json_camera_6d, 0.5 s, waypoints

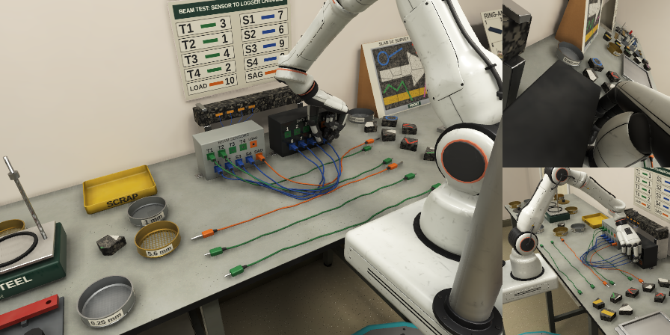R 248 -104 1151, 7 85 52, 91 -26 31, 9, tips 21 50 176, 33 80 178, 8 81 177, -14 60 80, -31 60 72. Base. Camera 539, -9 -87 -49
{"arm": {"position": [0.248, -0.104, 1.151], "rotation": [-0.398, -0.454, 0.797, 0.915, -0.264, 0.306], "gripper": 0.009, "thumb": [0.021, 0.050, 0.176], "index": [0.033, 0.080, 0.178], "middle": [0.008, 0.081, 0.177], "ring": [-0.014, 0.060, 0.080], "little": [-0.031, 0.060, 0.072]}, "base": [0.000, 0.000, 0.000]}

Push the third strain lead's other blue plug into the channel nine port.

{"arm": {"position": [0.245, -0.105, 1.155], "rotation": [-0.370, -0.461, 0.807, 0.926, -0.252, 0.281], "gripper": 0.000, "thumb": [0.024, 0.079, 0.165], "index": [0.031, 0.066, 0.173], "middle": [0.008, 0.068, 0.171], "ring": [-0.015, 0.060, 0.080], "little": [-0.031, 0.060, 0.072]}, "base": [0.000, 0.000, 0.000]}
